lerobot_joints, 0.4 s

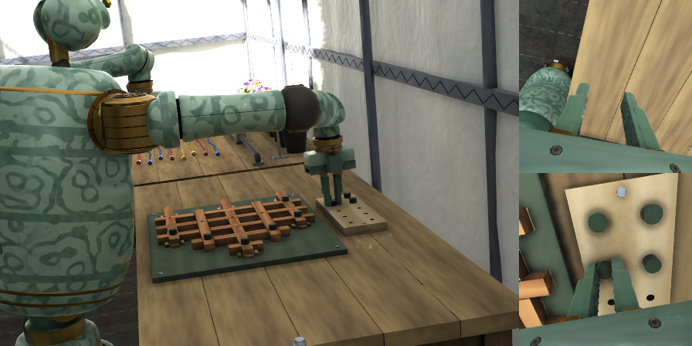R joints 101 37 -101 73 -116 93 -51, 611 -268 21, 1 0 -100, 86 -52 1, 15. L joints 111 55 -90 99 136 -119 -37, 523 303 158, 0 0 -100, 85 -53 0, 37. Torso joints 236. Base. Camera -740 -1434 515, 68 70 -23, 70 -71 -10
{"right_j1.pos": 100.6, "right_j2.pos": 37.4, "right_j3.pos": -100.6, "right_j4.pos": 73.1, "right_j5.pos": -116.1, "right_j6.pos": 93.2, "right_j7.pos": -51.1, "right_grip.pos": 14, "left_j1.pos": 111.2, "left_j2.pos": 55.3, "left_j3.pos": -90.0, "left_j4.pos": 99.4, "left_j5.pos": 135.9, "left_j6.pos": -118.6, "left_j7.pos": -37.4, "left_grip.pos": 33, "t1.pos": 235.7, "forward.pos": 0.0, "left.pos": 0.0, "turn_left.pos": 0.0}

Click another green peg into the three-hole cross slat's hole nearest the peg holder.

{"right_j1.pos": 103.8, "right_j2.pos": 38.6, "right_j3.pos": -100.8, "right_j4.pos": 76.6, "right_j5.pos": -116.1, "right_j6.pos": 96.1, "right_j7.pos": -50.3, "right_grip.pos": 0, "left_j1.pos": 111.2, "left_j2.pos": 55.4, "left_j3.pos": -90.0, "left_j4.pos": 99.4, "left_j5.pos": 135.9, "left_j6.pos": -118.6, "left_j7.pos": -37.4, "left_grip.pos": 33, "t1.pos": 235.7, "forward.pos": 0.0, "left.pos": -0.1, "turn_left.pos": 0.0}
